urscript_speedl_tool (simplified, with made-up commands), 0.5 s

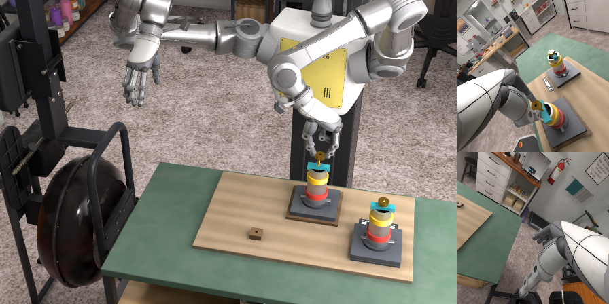R -226 908 1576, 0 100 0, -40 0 -92, 104, tips 9 -10 133, 25 112 135, 7 113 135, -11 113 131. L 227 981 1380, -1 100 0, -97 -1 24, 11, tips 15 -31 134, 17 -66 135, 7 -49 67, -11 -46 60. Base. Camera 2029, -1 58 82, 100 1 0

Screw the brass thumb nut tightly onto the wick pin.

right: speedl(in_tool([0.000, 0.000, 0.000, 0.00, 0.00, 0.00]), a=5)
right: rq_move(0)
right: set_thumb([0.000, 0.000, 0.000])
right: set_index([0.000, 0.000, 0.000])
right: set_middle([0.000, 0.000, 0.000])
right: set_ring([0.000, 0.000, 0.000])
left: speedl(in_tool([0.002, 0.002, 0.002, 0.00, 0.00, 0.00]), a=5)
left: rq_move(255)
left: set_thumb([0.000, -0.002, -0.002])
left: set_index([0.000, 0.000, 0.000])
left: set_middle([0.000, 0.000, 0.000])
left: set_ring([0.000, 0.000, 0.000])
set_base([0.000, 0.000, 0.000])
